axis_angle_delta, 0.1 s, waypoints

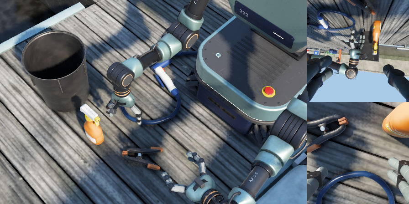R 539 -230 118, 7 10 -99, 36 -93 -7, 100, tips 0 -59 145, 12 58 147, -12 58 147. L 600 94 283, -17 -91 -38, 99 -16 -6, 83, tips 0 51 146, 12 -50 147, -12 -50 147. Camera 980 348 1388, -38 -37 -85, -71 71 1

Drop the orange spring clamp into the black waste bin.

right position: 2.3 4.6 -2.0; rotation: 0.22 -0.35 0.91 11.0; gripper: 10.0; thumb: 0.0 0.0 0.1; index: 0.0 0.0 0.0; middle: 0.0 0.0 0.0
left position: 0.0 0.1 0.0; gripper: 8.4; thumb: 0.0 0.0 0.0; index: 0.0 0.0 0.0; middle: 0.0 -0.1 0.0
